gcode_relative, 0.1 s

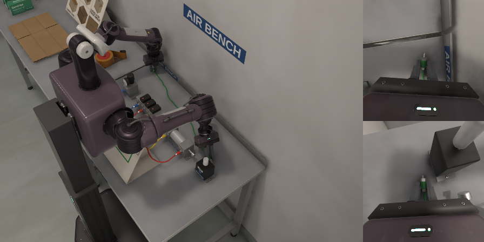R 461 -239 17, -16 -49 -86, -98 20 7, 16. L 592 435 17, 4 17 -98, 97 -24 0, 16. Base. Camera -245 -933 1513, 38 50 -78, 80 -60 1

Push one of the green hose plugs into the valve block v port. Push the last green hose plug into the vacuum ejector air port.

T1 G91 G1 X-0.5 Y-0.2 Z4.3 A0.0 B0.0 C0.0 S0.0
T2 G91 G1 X-1.6 Y-1.2 Z4.8 A0.0 B0.0 C0.0 S0.0
